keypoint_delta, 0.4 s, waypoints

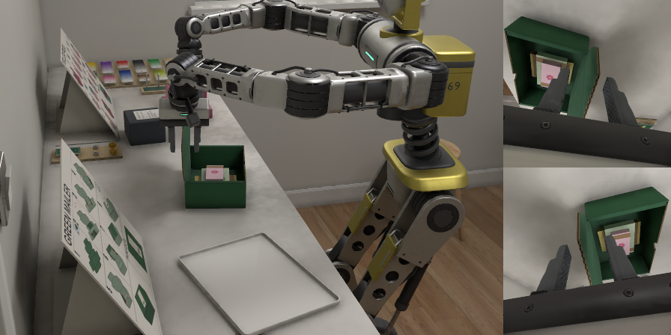R -162 610 1708, 0 97 -26, 100 1 4, 44. L -149 611 1428, -4 97 25, -100 -2 -10, 44. Base. Camera 792, 1 42 91, 100 -1 0

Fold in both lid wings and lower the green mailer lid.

R500500500540501502460500499 L500501501540500503460499495 B500500500
